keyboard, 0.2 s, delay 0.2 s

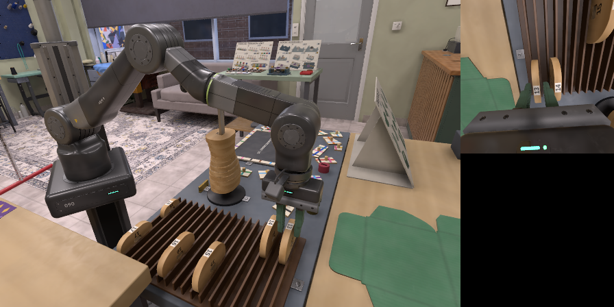R 107 388 430, 0 100 0, -89 0 46, 24. Base. Camera 464, -2 43 90, 100 5 0

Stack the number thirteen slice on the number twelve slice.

> x24
